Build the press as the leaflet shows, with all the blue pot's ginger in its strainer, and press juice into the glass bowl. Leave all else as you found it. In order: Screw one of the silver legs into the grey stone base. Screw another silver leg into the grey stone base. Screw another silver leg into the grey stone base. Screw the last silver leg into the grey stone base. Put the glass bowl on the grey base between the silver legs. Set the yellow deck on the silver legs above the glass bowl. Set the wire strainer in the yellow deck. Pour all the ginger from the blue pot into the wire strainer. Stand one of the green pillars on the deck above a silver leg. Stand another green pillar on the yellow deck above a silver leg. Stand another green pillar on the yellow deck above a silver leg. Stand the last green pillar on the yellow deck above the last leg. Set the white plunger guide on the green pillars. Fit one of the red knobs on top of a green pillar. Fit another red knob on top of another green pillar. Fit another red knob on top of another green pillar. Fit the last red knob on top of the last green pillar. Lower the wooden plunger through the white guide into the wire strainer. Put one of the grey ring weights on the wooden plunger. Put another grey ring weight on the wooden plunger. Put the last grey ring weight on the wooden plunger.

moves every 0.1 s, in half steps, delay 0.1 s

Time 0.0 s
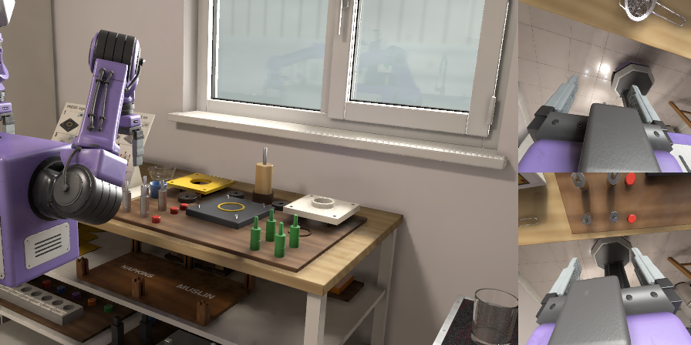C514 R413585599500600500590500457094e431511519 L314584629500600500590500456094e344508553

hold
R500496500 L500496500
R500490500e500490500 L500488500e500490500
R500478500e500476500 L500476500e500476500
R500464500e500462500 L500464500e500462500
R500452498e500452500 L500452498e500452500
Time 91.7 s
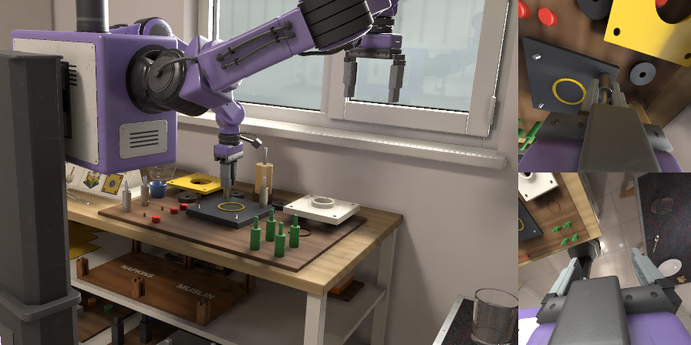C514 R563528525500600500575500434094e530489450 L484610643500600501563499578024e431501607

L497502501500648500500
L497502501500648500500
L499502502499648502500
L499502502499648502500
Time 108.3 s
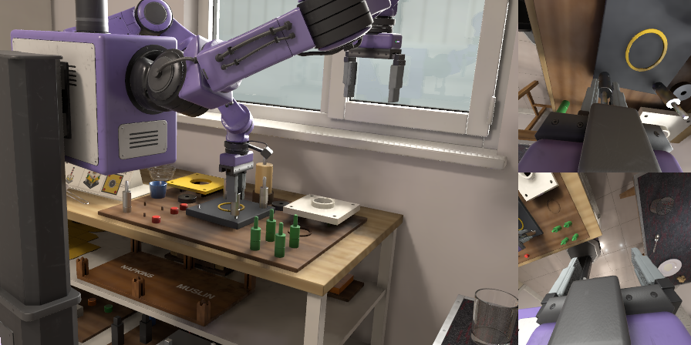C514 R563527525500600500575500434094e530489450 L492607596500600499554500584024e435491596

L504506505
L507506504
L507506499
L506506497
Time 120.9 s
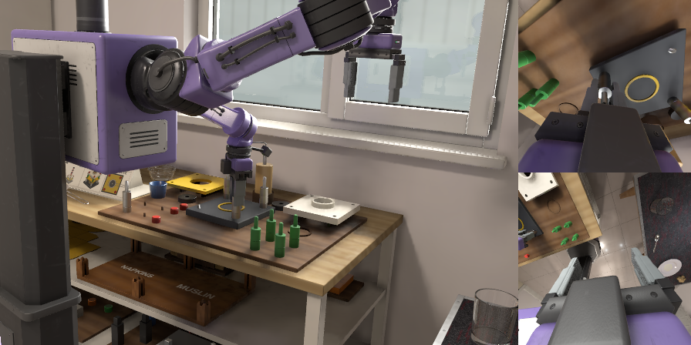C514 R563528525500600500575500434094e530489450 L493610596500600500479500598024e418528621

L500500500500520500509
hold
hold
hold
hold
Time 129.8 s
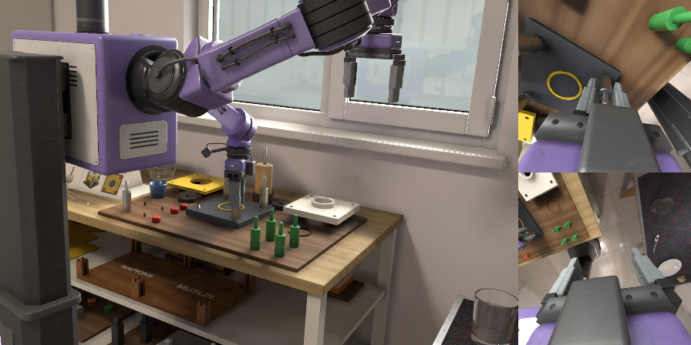C514 R563527525500600500575500434094e530489450 L493610596501600500497500400033e424511616

L498498499500350500500
L498500499499352502500
L500500500500350500500e523460467
L500500500500350500500
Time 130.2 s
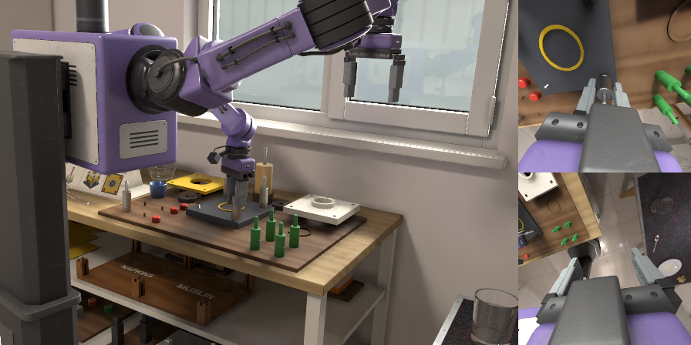C514 R563528525500600500575500434094e530489450 L493610596501600500574499432033e428504612

L500498500500350500500e523464463
L499498502500352500500
L499498502500352500500
L500500500500352500500e525468452
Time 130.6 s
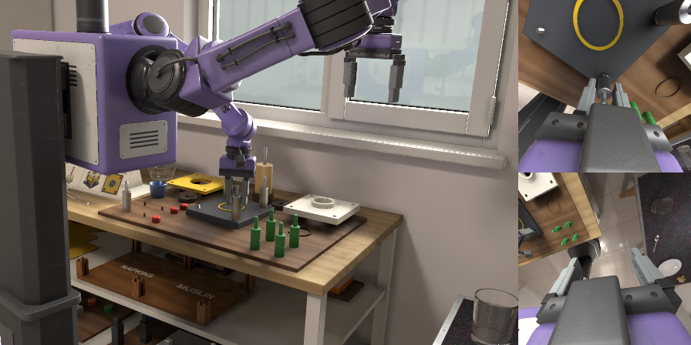C514 R563528525500600500575500434094e530489450 L493610596501600501599499511033e432498605

L500500500500350500500
L502500501500358500500e523478456
L501498503500398500500
L499498502500444500467
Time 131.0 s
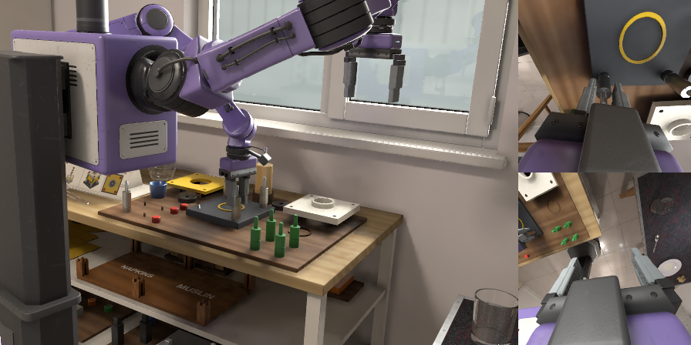C514 R563527525500600500575500434094e530489450 L493610596500600501562500579033e436494597

hold
L501500503
hold
hold
hold
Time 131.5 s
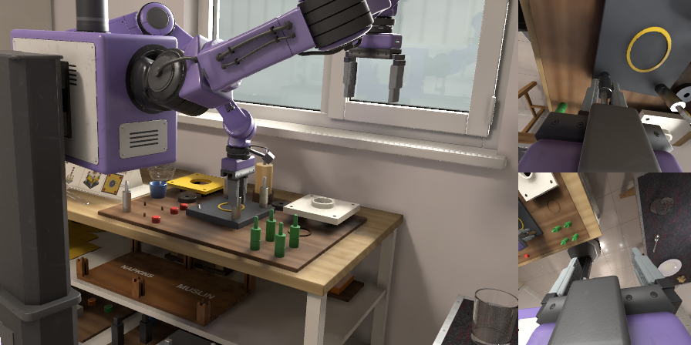C514 R563527525500600500575500434094e530489450 L493610595500600500554500584024e436493596

L501500503500550500500
L501500503500598500500e483516534
L499500502500634500500
L501500503500646500500e473530551
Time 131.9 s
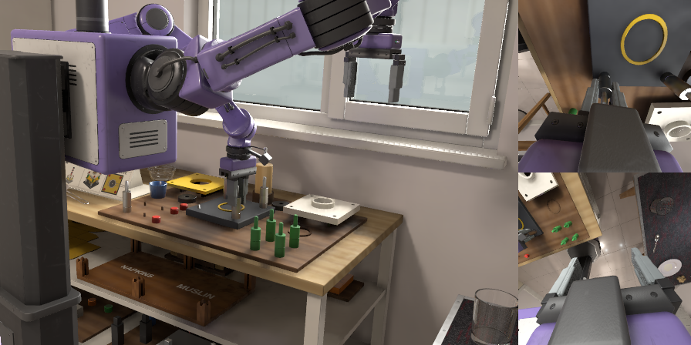C514 R563528525500600500575500434094e530489450 L493610595500600500583500556024e434495600

L501500503500650500500
L501500503501650498500e470538552
L501500503500650500500
L501500503498650499500
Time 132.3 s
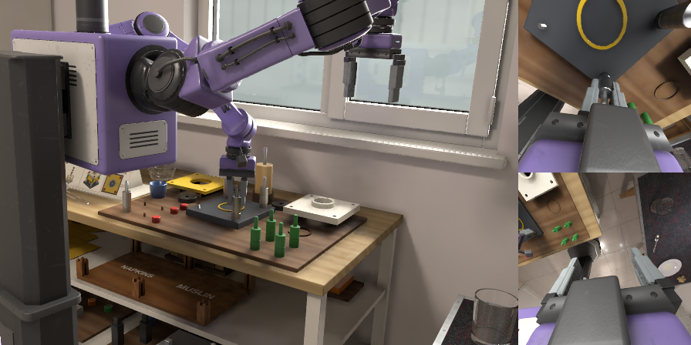C514 R563528525500600500575500434094e530490450 L493610595500600501596500474024e430501608

L501500503498650499500e473540540
L502500504498650499500
L502500504498650499500e473546535
L502500504498650499500
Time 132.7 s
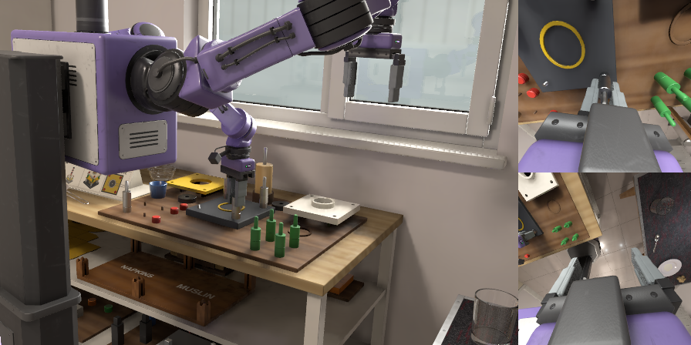C514 R563527525500600500575500434094e530489450 L493610595500600500543500410024e426507614

L502500504498650499500e478546527
L502500504498650499500
L503500502498650499500e482546520
L503502502498648499500
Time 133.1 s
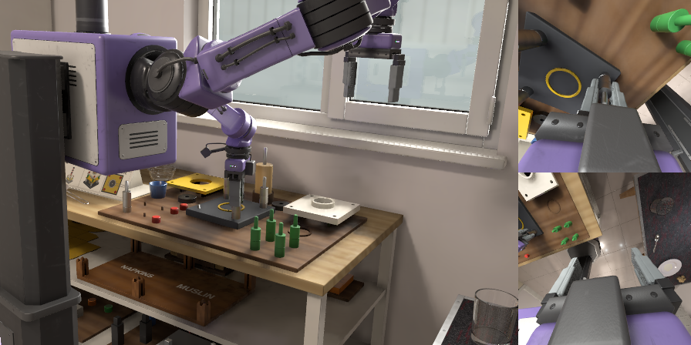C514 R563527525500600500575500434094e530490450 L493610596500600500459500409024e423514618

L503502502498648499500e485542514
L503502502498650499500
L502502501498650499500e488536509
L502502501497650501500e486536508
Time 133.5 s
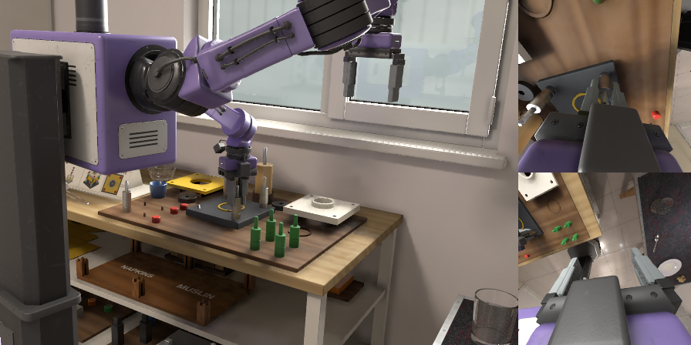C514 R563527525500600500575500434094e530489450 L493610596500600500404500471024e421520620

L502502501499650502500
L502502501499650502500e491536504
L502502501499650502500
L502502501499650502500e489534503
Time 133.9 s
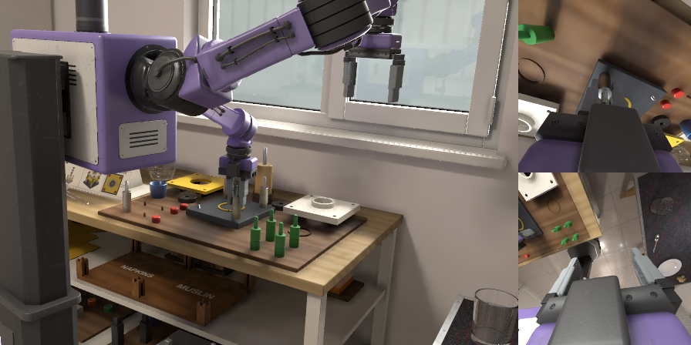C514 R563528525500600500575500434094e530490450 L493610596500600500416500553024e419525621

L500502500499650502500
L500502500499642502500e493528501
L500502500500602500500
L500502500500556500510
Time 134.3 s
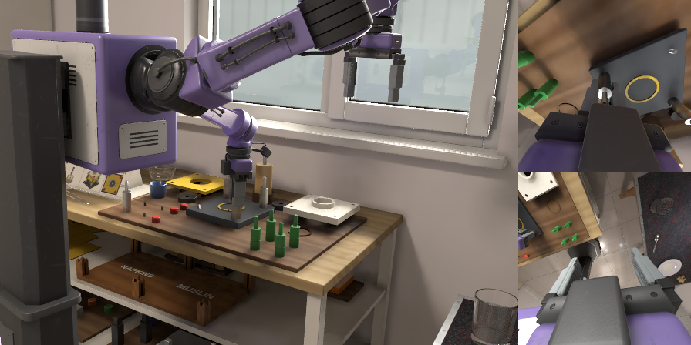C514 R563527525500600500575500434094e530489450 L493610596500600500478500598024e417530621

L500502500500522500509
hold
hold
hold
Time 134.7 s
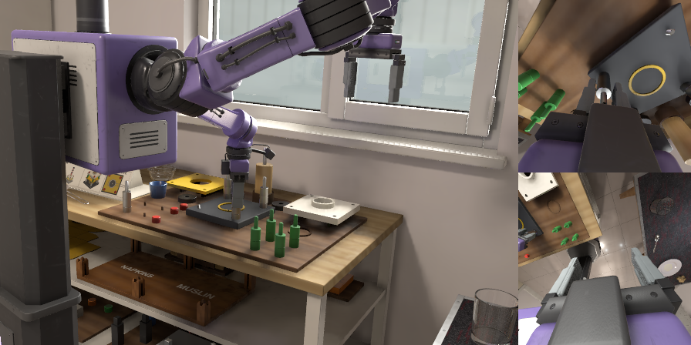C514 R563528525500600500575500434094e530489450 L493611596500600501488499599033e417530621

hold
L500498500
L500498500500492500500
L500500500500452500500
L500500500499408502500e503486499
L500500500499374502500
